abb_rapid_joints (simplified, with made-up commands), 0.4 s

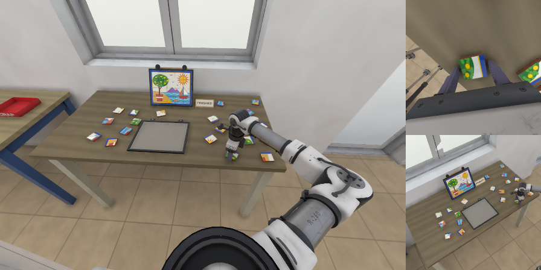R joints 50 84 -96 100 -98 86 -27, 749 3 19, 0 -1 -100, 98 -21 0, 66. Torso joints 640. Base. Camera 248 21 633, 68 18 -71, 26 -97 0
MoveAbsJ [50.2,83.6,-95.9,100.5,-97.7,85.6,-27.1], v10, fine, tool0;
g_MoveTo 66.2;
Set_torso [639.5];
Set_base [0.0,0.0,0.0];

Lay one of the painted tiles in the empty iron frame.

g_MoveTo 45.2;
